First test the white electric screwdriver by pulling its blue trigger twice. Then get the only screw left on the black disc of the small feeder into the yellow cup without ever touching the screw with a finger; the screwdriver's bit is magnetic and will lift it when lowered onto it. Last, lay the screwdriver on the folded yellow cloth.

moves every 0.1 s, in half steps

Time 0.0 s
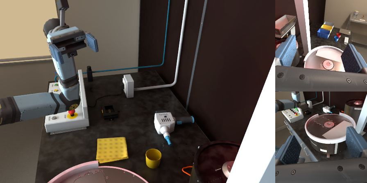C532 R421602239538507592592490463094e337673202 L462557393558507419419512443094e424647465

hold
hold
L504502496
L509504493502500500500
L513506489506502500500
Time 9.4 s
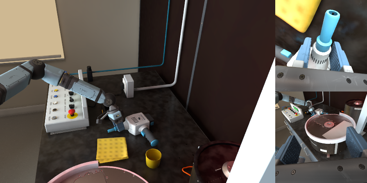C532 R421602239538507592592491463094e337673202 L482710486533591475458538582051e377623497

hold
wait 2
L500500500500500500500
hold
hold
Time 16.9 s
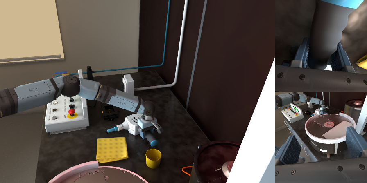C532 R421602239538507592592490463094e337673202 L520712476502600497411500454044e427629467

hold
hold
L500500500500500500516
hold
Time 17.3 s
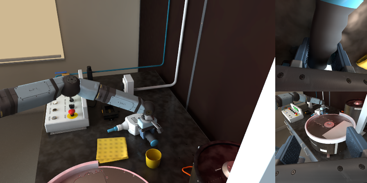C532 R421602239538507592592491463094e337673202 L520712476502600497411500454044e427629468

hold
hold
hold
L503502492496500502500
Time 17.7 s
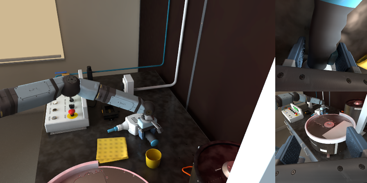C532 R421602239538507592592491463094e337673202 L520712476502600497411500454060e427629468

L507502483492500503500
L512504473488500505500
L519506463483500507500
L519506463485500507500
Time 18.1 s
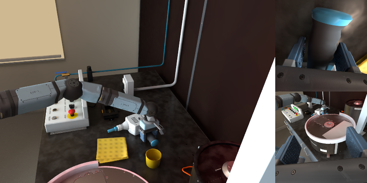C532 R421602239538507592592490463094e337673202 L523713470498599488411493454060e431632462

L512506471490500505500
L507502485492500503500
hold
hold
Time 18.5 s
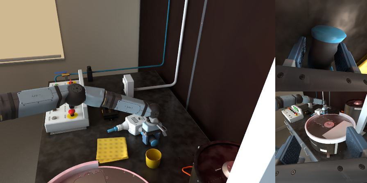C532 R421602239538507592592490463094e337673202 L525713466495598482412487455060e434634458

L500500500500500500460
L500500500500500500460
L500500500500500500460
L500500500502500498490
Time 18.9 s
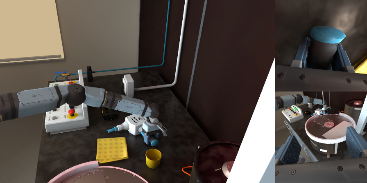C532 R421602239538507592592490463094e337673202 L525713466495598481412487455045e434634458

L500500500502500498490
L500500500500500498490
hold
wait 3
L500492504500500500500
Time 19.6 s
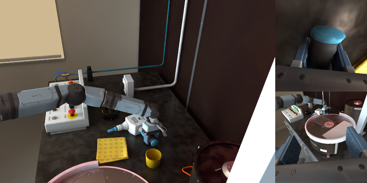C532 R421602239538507592592491463094e337673202 L525713466495598482411488455045e434634458

L497482508
L493462513498504502500
L489444517498506504500
L486434525500508506500
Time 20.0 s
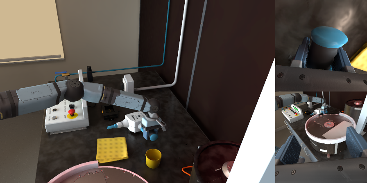C532 R421602239538507592592491463094e337673202 L523706469495598481411487457045e432631462

L483426531497510508500
L483428535496510506500
L481434535494510502500
L481440537488508495500
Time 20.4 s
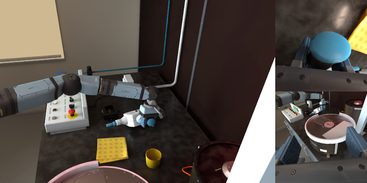C532 R422602240538507592592491463094e337673202 L520693475491597477409483463044e428626466

L481444539483506491500
L481450539477504488500
L481456537471502484500
L479458538469500481500
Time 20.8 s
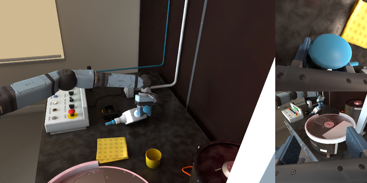C532 R422602239538507592592491463094e337673202 L515682484501590457406486469044e421624473

L475458540469500483500
L471458538471500484500
L465454535471500486500
L457446533469500485500
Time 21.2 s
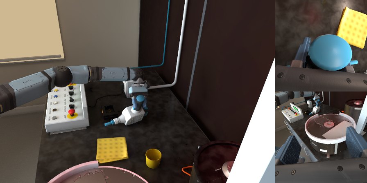C532 R422603240538507592592491463094e337673202 L509674492513574434404492472044e414623479

L451438536475500488500
L445424534475500488500
L446418528475500486500
L457420516479496486500
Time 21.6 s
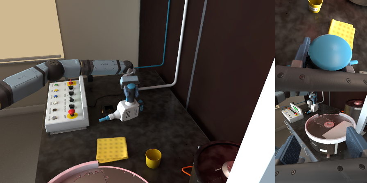C532 R422602240538507592592491463094e337673202 L498660498521555419404497473044e403619487

L472422502483494489500e445488530
L499424482491488491500e456494522
L527428464497482492500e469496515
L548434448503478492500e483498509
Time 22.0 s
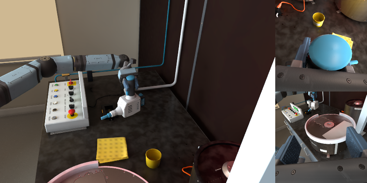C532 R422602240538507592592491463094e337673202 L500646493534548419407502462044e393617492

L561438439506474497500
L568436435506472497500
L570436433506470497500
L568438433508470497500
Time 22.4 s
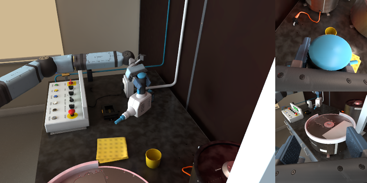C532 R422603240538507592592491463094e337673202 L516635480551552432418507443044e393616491

L568438433508472497500
L568438435508472497500
L568438433508472495500
L566436433508470495500
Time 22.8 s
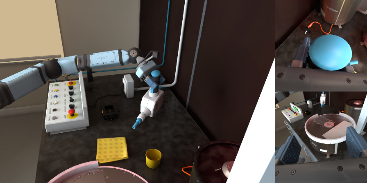C532 R422603240538507592592491463094e337673202 L532624466566554448432514428044e401617488

L566436435506470495500
L566436435506472495500
L566436433508472495500
L566436433508470497500
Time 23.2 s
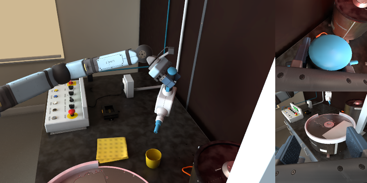C532 R422603240538507592592491463094e337673202 L547613453577555468450520416044e415618479

Re500500500 L566434433508470497500e573488436
L564434433508472495500
L564434433510472495500
L560438433510472497500
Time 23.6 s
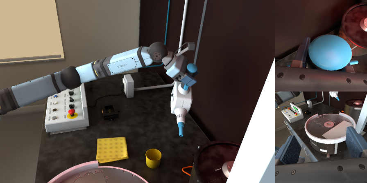C532 R422603240538507592592491463094e337673202 L563601439583554489470526408044e431615463

L556442430508474497500
L546452430510480497500
L534466429510484499500
L522480428510490501500
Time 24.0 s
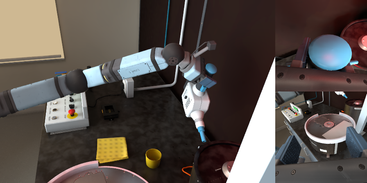C532 R422603240538507592592491463094e337673202 L573595427585553502483531406044e443609445

L514490425510496501500
L508496430510500501500
L503496442510500501500
L497494460
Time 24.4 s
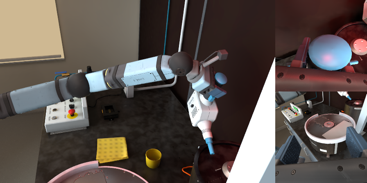C532 R422603240538507592592491463094e337673202 L577596411585552506485535408044e447608436

L496492476508500503500
L493490487
hold
L492488499
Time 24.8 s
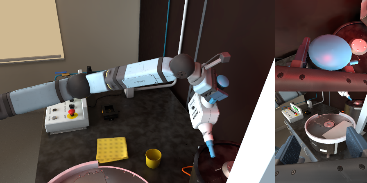C532 R422603240538507592592491463094e337673202 L577597409585553507485536408044e448608434

L494488500506500502500
hold
L492488497
hold
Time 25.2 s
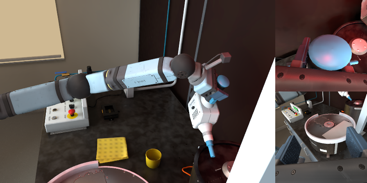C532 R422603240538507592592491463094e337673202 L577597409584553507485536408044e448608433

L498494500
L508502501
L520512498
L526516496
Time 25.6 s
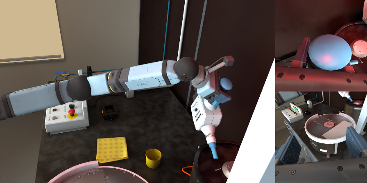C532 R422603240538507592592491463094e337673202 L580599410584553507484537408044e449608430

L519516493
L507510493
L497504494
L493498489
